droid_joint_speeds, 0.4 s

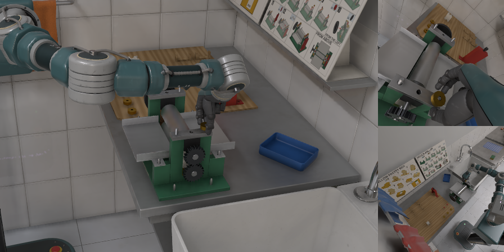R joints 111 72 -117 78 134 -79 -84, 493 -378 1028, -2 0 -100, 13 99 0, 34, tips 15 22 124, 24 71 126, 7 71 125, -10 41 61, -22 40 56. Torso joints 722. Base. Camera -12 -1479 1739, 33 79 -51, 93 -35 6

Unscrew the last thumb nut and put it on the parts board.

[0.33, 0.51, -0.12, 0.83, -1.12, 0.90, 2.27, 0.65, 0.000, 0.000, 0.000, 0.000, 0.000, 0.000, 0.000, 0.000, 0.000, 0.000, -0.003, 0.008, 0.000, -0.001, 0.005, -0.001, 0.000, 0.000, 0.000]
